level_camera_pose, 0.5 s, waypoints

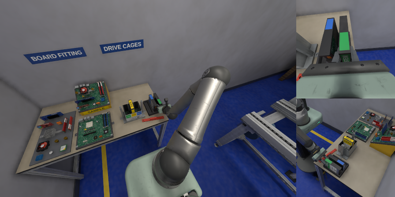R 102 713 559, -30 54 79, 93 0 36, 26. Camera 783, 0 75 67, 100 0 0
R526678390470554579593500536026

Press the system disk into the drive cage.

R526652389470553579593500536000
